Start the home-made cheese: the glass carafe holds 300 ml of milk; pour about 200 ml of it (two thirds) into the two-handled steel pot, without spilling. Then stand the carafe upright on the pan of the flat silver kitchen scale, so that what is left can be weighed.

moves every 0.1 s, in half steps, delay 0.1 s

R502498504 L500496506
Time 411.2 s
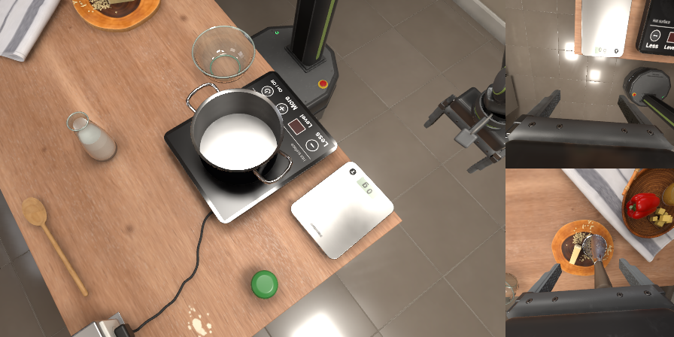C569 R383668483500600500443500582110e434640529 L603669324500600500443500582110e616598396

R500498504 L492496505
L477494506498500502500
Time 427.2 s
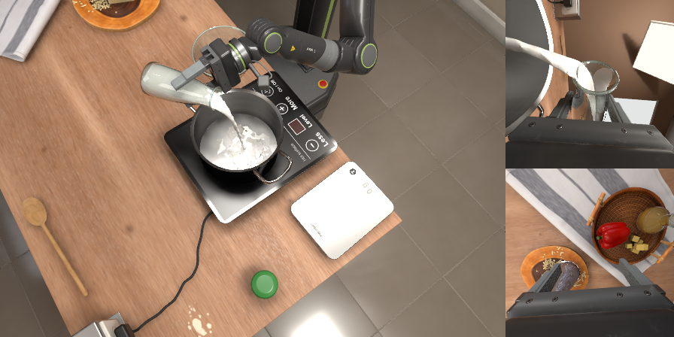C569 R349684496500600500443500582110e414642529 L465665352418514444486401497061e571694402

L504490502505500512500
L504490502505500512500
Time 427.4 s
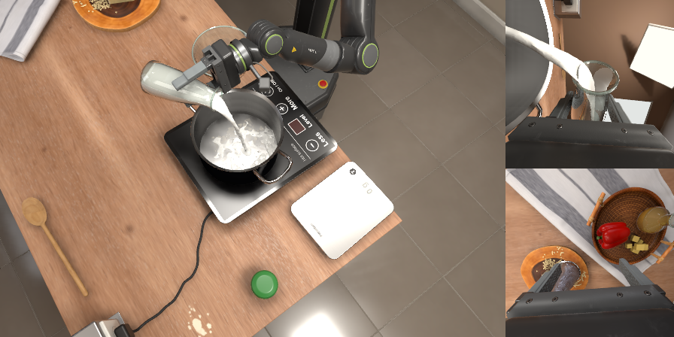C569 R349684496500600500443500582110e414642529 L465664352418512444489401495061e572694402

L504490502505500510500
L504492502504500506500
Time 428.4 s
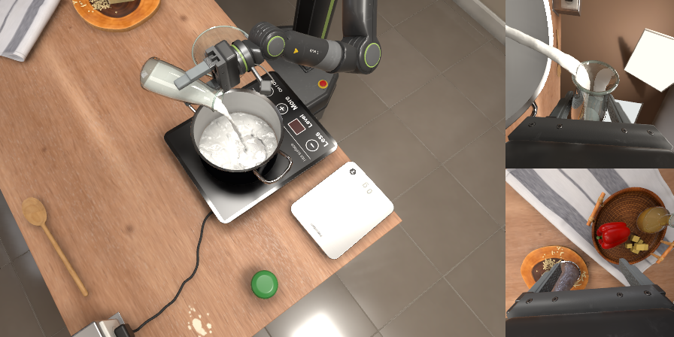C569 R349684496500600500443500582110e414642529 L466663352417508444496400492061e573694402

hold
hold
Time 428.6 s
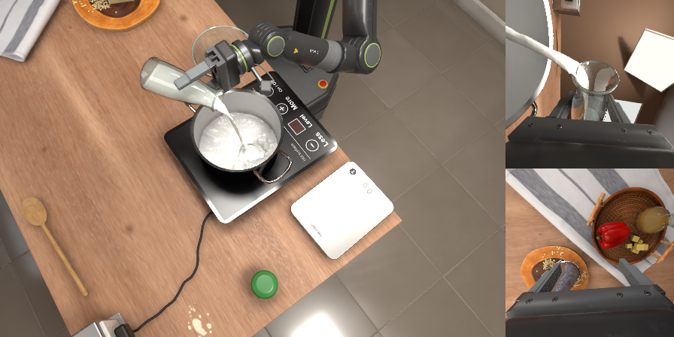C569 R349684496500600500443500582110e414642529 L466663352417508444496400492061e573694402

hold
hold
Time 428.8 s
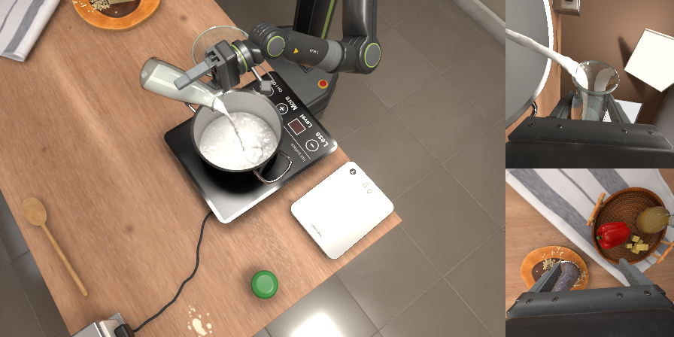C569 R349684496500600500443500582110e414642529 L466663352417508444496400492061e573694402

hold
hold
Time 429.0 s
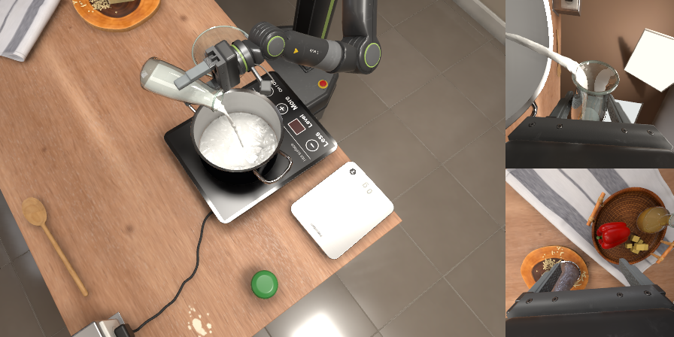C569 R349684496500600500443500582110e414642529 L466663352417508444496400492061e573694402

L500498504498500498500
L498502504493500487500
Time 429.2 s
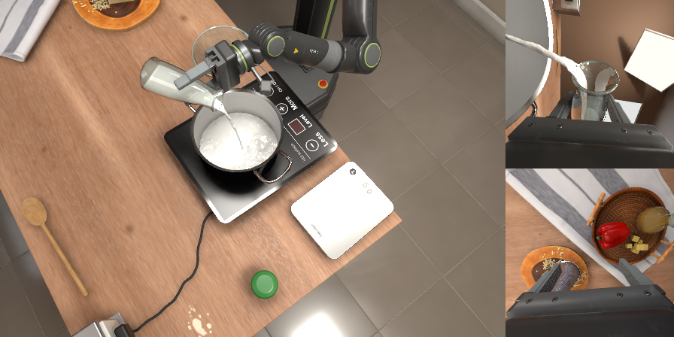C569 R349684496500600500443500582110e414642529 L466663352417508444496400492061e573694402

L498506506490500477500
L496506506486500473500
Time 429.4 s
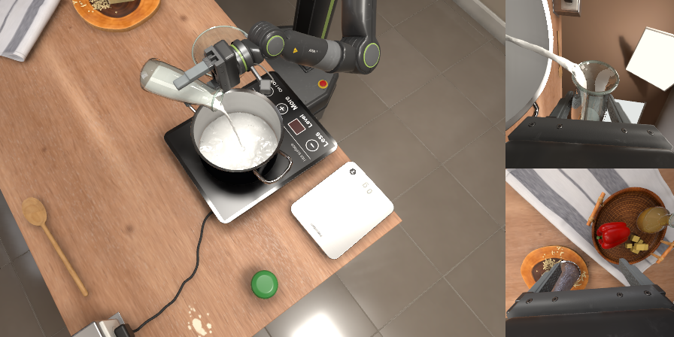C569 R349684496500600500443500582110e414642529 L465664352418512444489401495061e571694401

L496502506486500473500
L498498506486500471500
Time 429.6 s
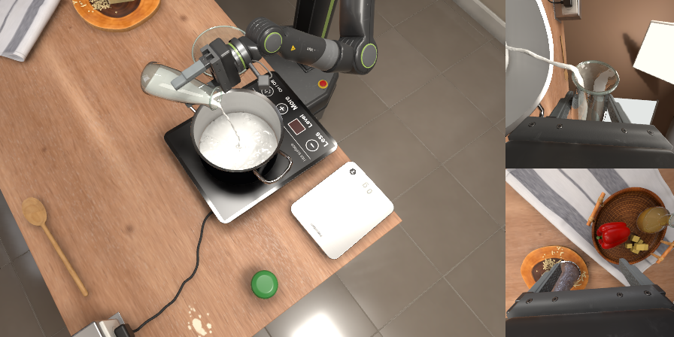C569 R349684496500600500443500582110e414642529 L465665352420518443478402501061e568693401

L498492506486500471500
L498490506486500473500
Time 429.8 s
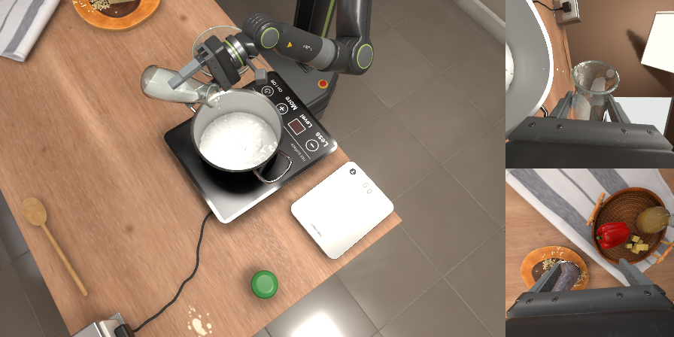C569 R349684496500600500443500582110e414642529 L464665352421522442469405505061e567693400

L500488504486500473500
L500484504486500471500
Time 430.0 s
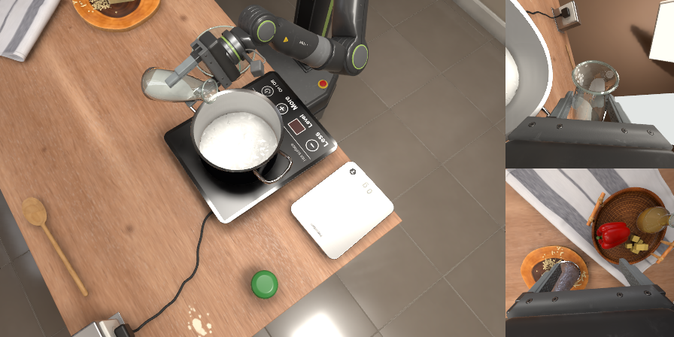C569 R349684496500600500443500582110e414642529 L464665353425529441456411511061e562692399

L500482504486500471500
L502478502486500473500
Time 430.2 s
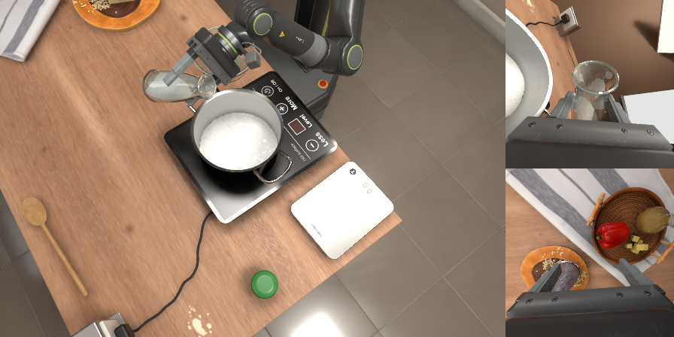C569 R349684496500600500443500582110e414642529 L464663353429535439446418516061e557690398

L502476502486500473500
L502476502486500475500
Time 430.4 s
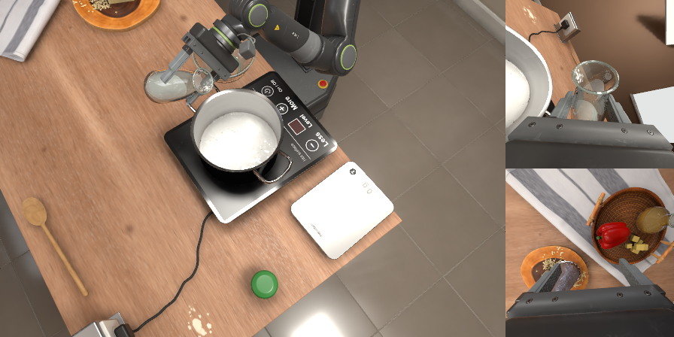C569 R349684496500600500443500582110e414642529 L464661352433539437437425521061e553688397

L504478502490500479500
L504484502495500488500
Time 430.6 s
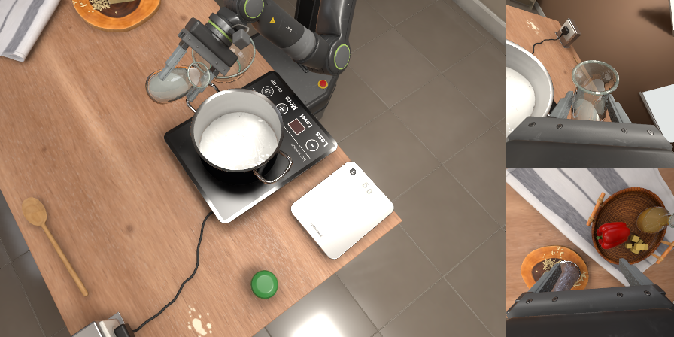C569 R349684496500600500443500582110e414642529 L464659352437542435430433524061e549687397

hold
hold
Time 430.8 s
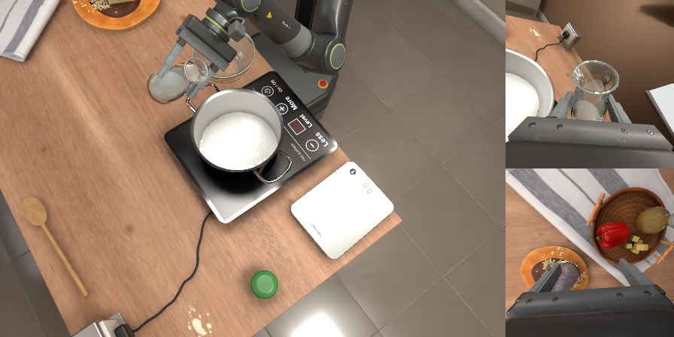C569 R349684496500600500443500582110e414642529 L464658353438544435428436525061e548686396

hold
hold
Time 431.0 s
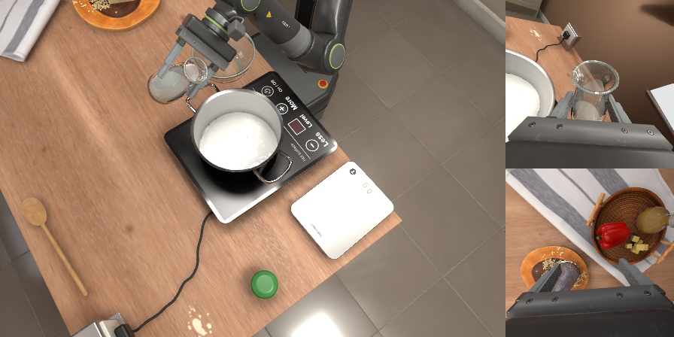C569 R349684496500600500443500582110e414642529 L464658352439544434427436525061e548686396

hold
L500498504
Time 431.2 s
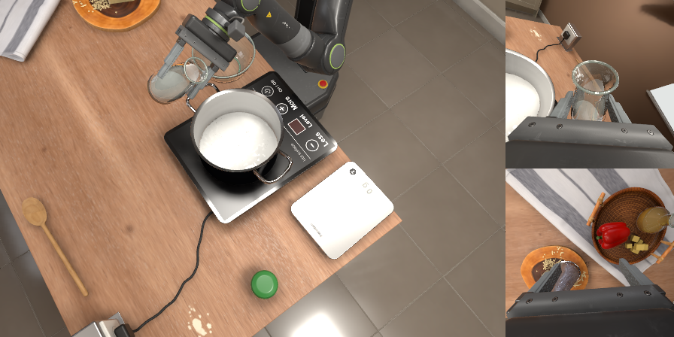C569 R349684496500600500443500582110e414642529 L464658352438544434428436525061e548686396

hold
hold
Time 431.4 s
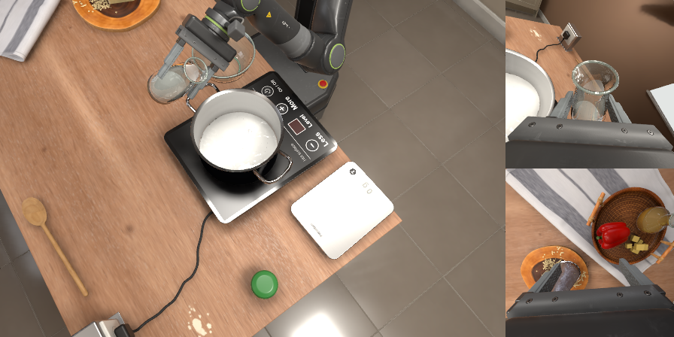C569 R349684496500600500443500582110e414642529 L464658353438544434428436525061e548687397

hold
hold
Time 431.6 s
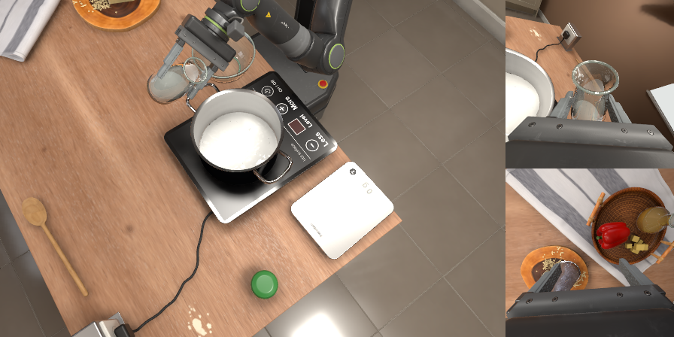C569 R349684496500600500443500582110e414642529 L464658353438544434428436525061e548687397

hold
hold
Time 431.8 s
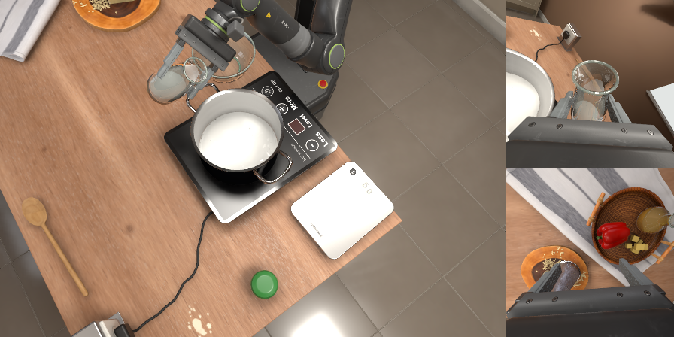C569 R349684496500600500443500582110e414642529 L464658353438544434428436525061e548687397

hold
L521488490495496492500
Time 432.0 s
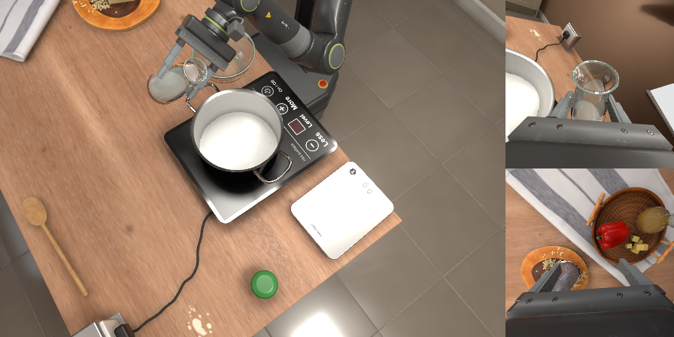C569 R349684496500600500443500582110e414642529 L464658353438544434428436525061e548687397

L540482475489494483500
L557476464488494477500
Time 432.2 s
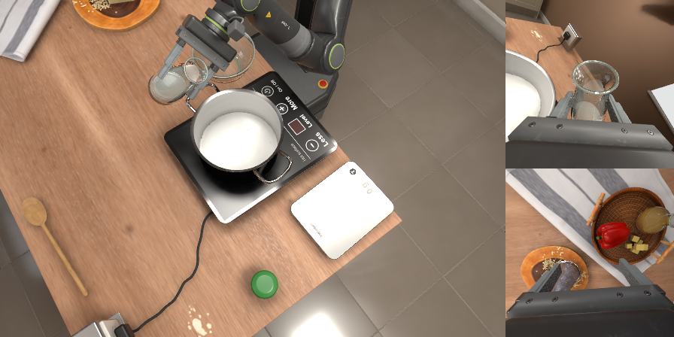C569 R349684496500600500443500582110e414642529 L466657351442545432424440526061e550684394

L568476457488492473500
L574478452488490471500
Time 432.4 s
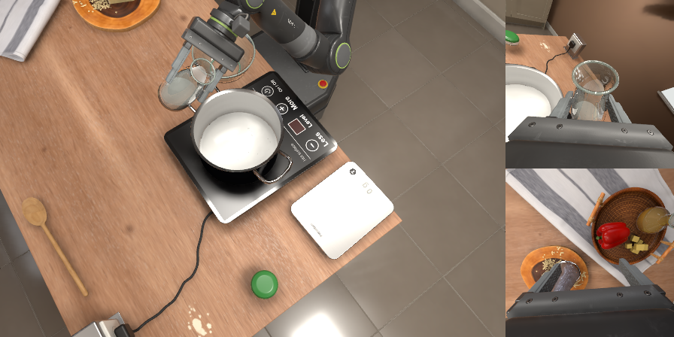C569 R349684496500600500443500582110e414642529 L473655346448547429418449526061e554680391

L578480450488488469500
L584484450488486469500
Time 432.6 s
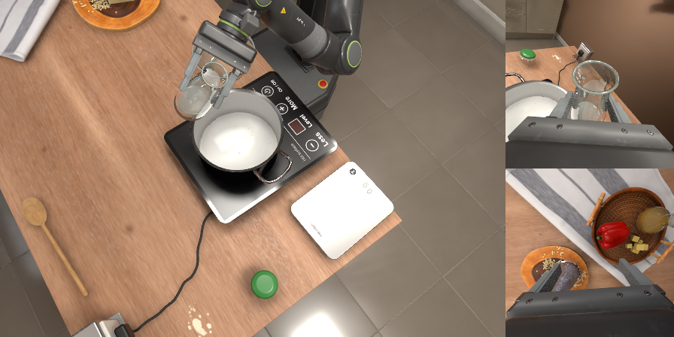C569 R349684496500600500443500582110e414642529 L481653340457549425412460525061e559675388

L588486451488486471500
L590490451490484471500
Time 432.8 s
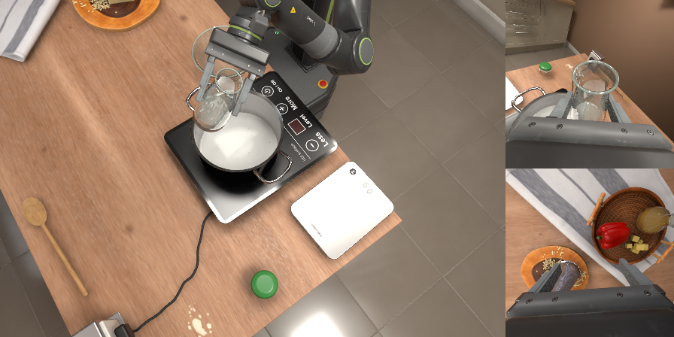C569 R349684496500600500443500582110e414642529 L488652336464550421407470523061e562673387

L592494451492482473500
L594500451494482475500
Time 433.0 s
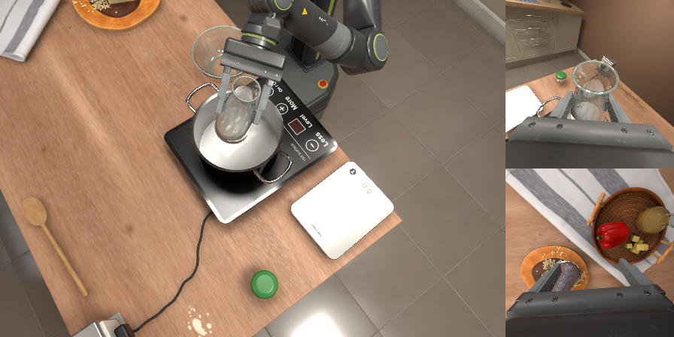C569 R349684496500600500443500582110e414642529 L500651328477551417403484517061e572667384

L596504451496482478500
L594510455497482484500
